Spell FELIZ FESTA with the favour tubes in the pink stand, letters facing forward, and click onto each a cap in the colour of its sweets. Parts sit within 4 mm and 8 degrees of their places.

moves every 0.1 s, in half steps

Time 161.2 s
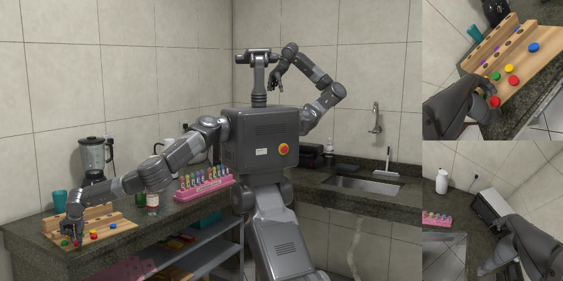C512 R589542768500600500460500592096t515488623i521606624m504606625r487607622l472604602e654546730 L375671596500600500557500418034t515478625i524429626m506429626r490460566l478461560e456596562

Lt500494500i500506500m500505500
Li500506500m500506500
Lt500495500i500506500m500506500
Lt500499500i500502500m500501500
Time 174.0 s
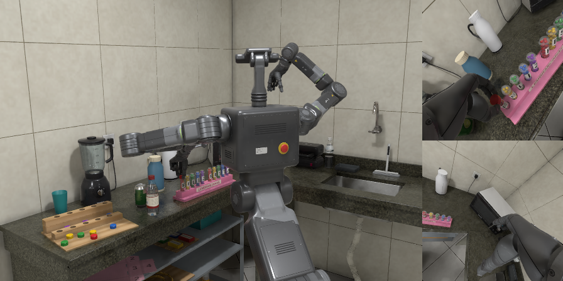C512 R589542769500600500460500592096t515488623i521606624m504606625r487607622l472604602e654546730 L465646723500600500548500412018t516469624i524435625m506437625r490460563l479461557e421589645

L499484503t501481494r500500497l501499498
L500484500499498503500t501483495i499509497m500510496l500500498
L500488500t501485495i499508497m500509496r500500497l500500498
L500492500500500500500i499507498m500508497l500500498
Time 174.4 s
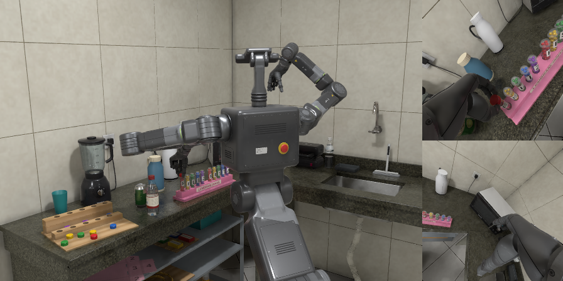C512 R589542769500600500460500592096t515488623i521606624m504606625r487607622l472604602e654546730 L465643723499600500549500413018t515470624i524435625m506437625r490460560l479461555e421588646

Lt500486496r500499497l500499498
Lm500507497l500499498
hold
Li499506498r499499499l500499499
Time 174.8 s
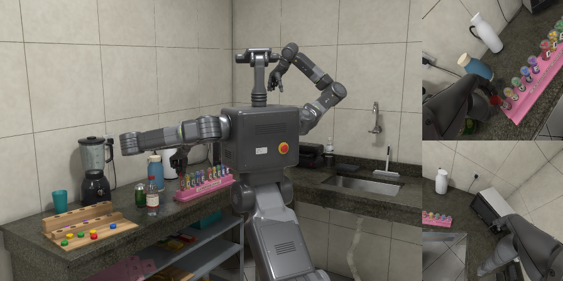C512 R589542769500600500460500592096t515488623i521606624m504606625r487607622l472604602e654546730 L465643723500600500548500412019t515470624i524435625m506437625r491459557l479459552e421587646

L499500498r499499499l500499499
L499506498
L499512498
L499516498r500499499
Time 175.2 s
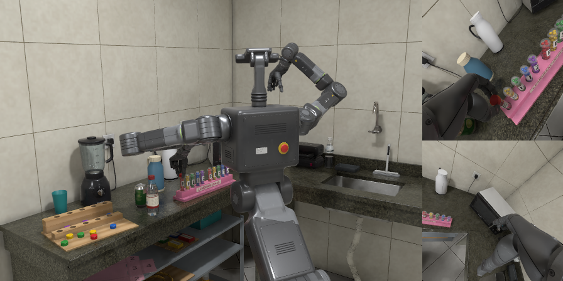C512 R589542769500600500460500592096t515488623i521606624m504606625r487607622l472604602e654546730 L465644723500600500548500413019t515470624i524435625m506437625r490458556l478458551e421588645

L500516500502500499500
L500510500
hold
Lt501484495i499507499m500508497
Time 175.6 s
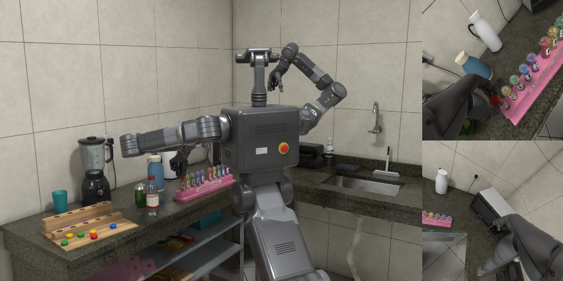C512 R589542769500600500460500592096t515488623i521606624m504606625r487607622l472604602e654546730 L465646723500600501548501413019t515470624i524435625m506437625r490457556l478458551e421589645

hold
hold
L499504498t500492498i499503499m500504499
Lt500500501i500500499m499500500e499494503
L499506498t500501500i500499500m500499500
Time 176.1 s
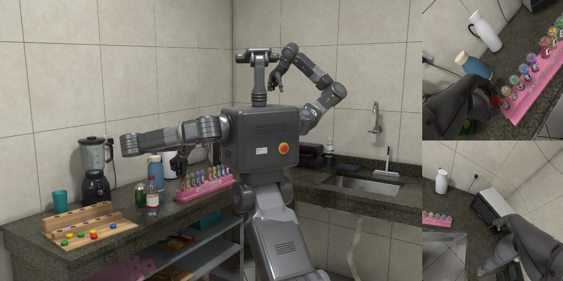C512 R589542769500600500460500592096t515488623i521606624m504606625r487607622l472604602e654546730 L465646723500600501548501412021t514472625i524435625m506437625r490457556l478458551e421589645

Lt500501500i500498500m500498500
Lt500501499i500497500m500498500
L499494498t500502500i500497500m500497500
L499480498t500505500i500495500m500494500r500500503l500501501
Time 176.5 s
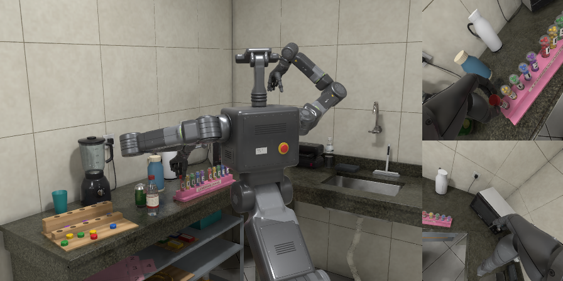C512 R589542769500600500460500592096t515488623i521606624m504606625r487607622l472604602e654546730 L465646723500600500548500412026t514473624i524431625m506434625r490457556l478458551e421588645

L497464497498498501500i500497500r500501504l501502505
L480462489498492501500t501503500r500502507l500501504
L461468477500486500500l500501503
L430478459500474500500r500500503l500500502
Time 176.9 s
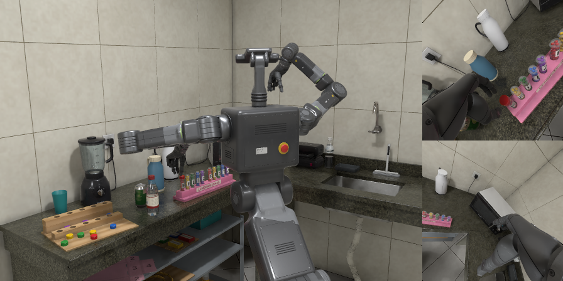C512 R589542769500600500460500592096t515488623i521606624m504606625r487607622l472604602e654546730 L460640720500600500554500416033t515477624i524429625m506429625r490459563l478460556e420585642

L407484445500466500500r500500502
L391488434500460500500r500500502l501500502
L387490429500456500500r500500502
L387492427500454500500r500500502l500500502
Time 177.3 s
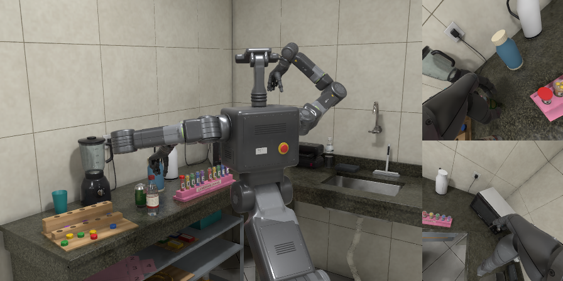C512 R589542769500600500460500592096t515488623i521606624m504606625r487607622l472604602e654546730 L439637707500600500576500435033t515477624i524429625m506429625r490459565l479460558e418581625

L388494424498454501500
L390494424498454501500
L391496423500454500500
L394498418500452500500l501501501
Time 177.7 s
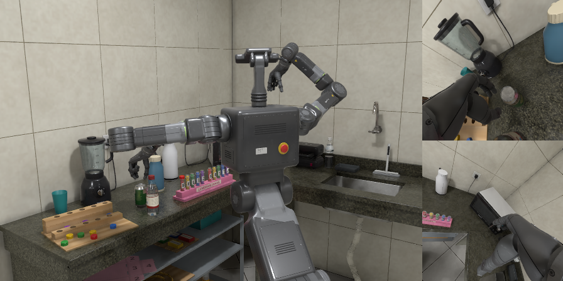C512 R589542769500600500460500592096t515488623i521606624m504606625r487607622l472604602e654546730 L416637692501600500593499462033t515477624i524429625m506429625r490459566l478460559e420575608

L397496414501452502500
L401496410499450503500
L407498408498450501500
L411500402500450500500
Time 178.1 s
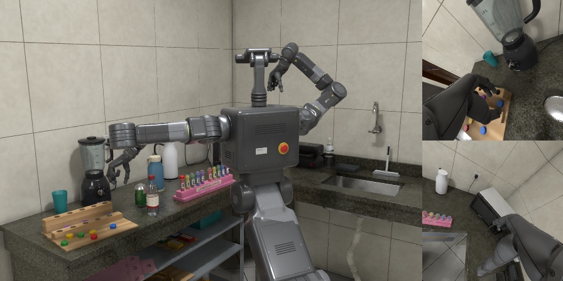C512 R589542768500600500460500592096t515488623i521606624m504606625r487607622l472604602e654546730 L396637673500600500600500496033t515477624i524429625m506429625r490459566l479461560e424570596

L414500399500450500500e519486456
L422504396498448501500
L425506394498448501500
L431510388498448501500
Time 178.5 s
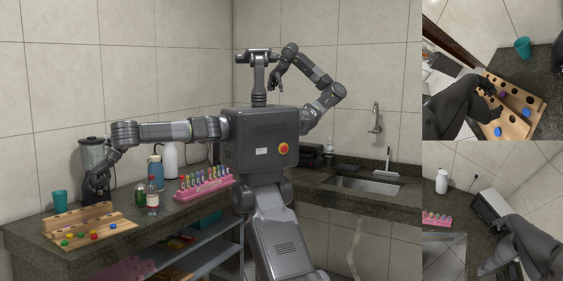C512 R589542768500600500460500592096t515488623i521606624m504606625r487607622l472604602e654546730 L380638652501600500595500532033t515477624i524429625m506429625r490459566l479461560e428567588

L435514386499448503500
L441522386499448503500
L445530384500448500500
L451542388500450500500
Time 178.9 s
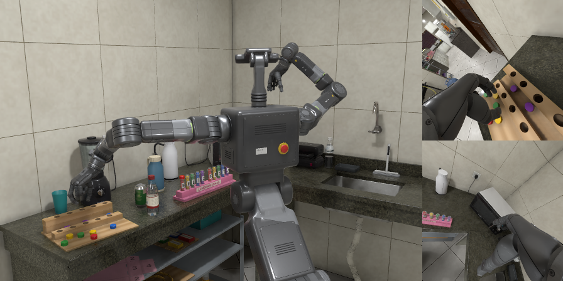C512 R589542768500600500460500592096t515488623i521606624m504606625r487607622l472604602e654546730 L368643628500600500577500564033t515477624i524429625m506429625r490459566l479461560e430565584

L456554395498454501500
L466568416498464501500
L475574439498474501500
L486566465498484501500
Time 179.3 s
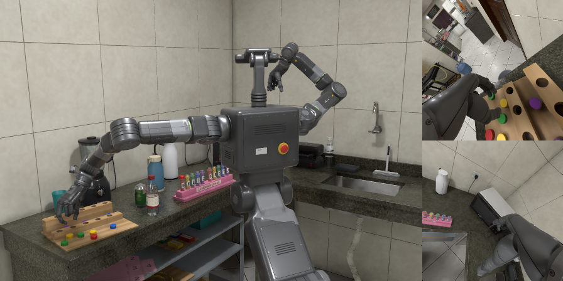C512 R589542768500600500460500592096t515488623i521606624m504606625r487607622l472604602e654546730 L362657612500600500560500580033t515477624i524429625m506429625r490459566l479461560e428566588

L494548485
L499524498501498502500
hold
hold
